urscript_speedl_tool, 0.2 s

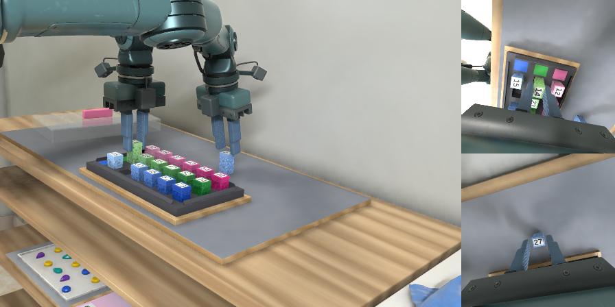R 12 287 1005, 15 98 13, 68 0 -74, 34. L -170 285 973, 0 100 0, 72 0 69, 20. Base. Camera 358, 2 29 96, 100 -6 0

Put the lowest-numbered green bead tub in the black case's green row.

speedl(in_tool([-0.005, -0.002, 0.025, 0.00, 0.00, 0.00]), a=5) # right
rq_move(177) # right
speedl(in_tool([0.000, 0.001, 0.023, 0.00, 0.00, 0.00]), a=5) # left
rq_move(232) # left
set_base([0.000, 0.000, 0.00])
